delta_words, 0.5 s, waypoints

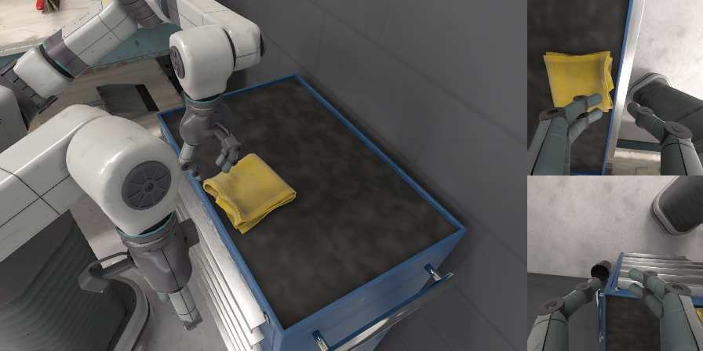R -99 473 200, 8 99 -11, -56 13 82, 38, tips 0 -28 145, 12 27 147, -12 27 147. L -88 509 482, -1 100 0, -82 -1 -57, 34, tips 0 25 145, 12 -26 146, -12 -25 147. Camera 1605, 2 74 67, 100 -3 0

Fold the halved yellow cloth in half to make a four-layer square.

R right 0 tipaway 0 open 1t500500500i500500500m500500500 L right 25 down 81 away 2 tipaway 1 tipright 2 open 2t500502500i500499500m500499501
